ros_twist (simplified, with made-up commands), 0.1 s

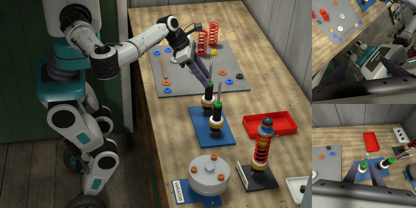R 496 -396 171, 54 -19 -82, -33 -94 0, 44. L 276 92 466, -28 -31 -91, -51 -76 42, 128. Base. Camera 76 -1685 1124, 14 77 -62, 98 -18 -1

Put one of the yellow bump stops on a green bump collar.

right_twist: {linear: {x: -0.107, y: 0.103, z: 0.017}, angular: {x: -0.07, y: 0.09, z: 0.09}}
right_gripper: {position: 0.044}
left_twist: {linear: {x: 0.000, y: 0.000, z: 0.000}, angular: {x: 0.00, y: 0.00, z: 0.00}}
left_gripper: {position: 0.128}
cmd_vel: {linear: {x: 0.000, y: 0.000}, angular: {z: 0.00}}
